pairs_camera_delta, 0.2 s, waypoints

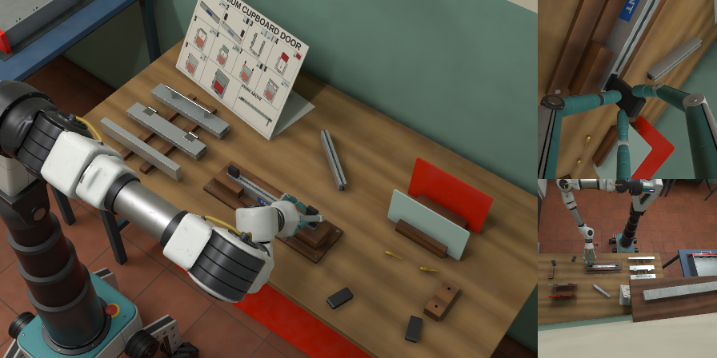R 100 88 1775, 44 -2 90, 45 -86 -24, 22, tips 0 -16 200, 18 3 201, -18 3 201. Base. Camera 1569, 0 -61 -79

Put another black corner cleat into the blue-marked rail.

position x=+0 y=+15 z=+20 rotation rx=-0.8 ry=-0.5 rz=-0.2 grip=-15 thumb thumb_x=+0 thumb_y=+0 thumb_z=+0 index index_x=-25 index_y=-3 index_z=-7 middle middle_x=+25 middle_y=-4 middle_z=-7 | base forward=+0 left=+0 turn_left=+0.0
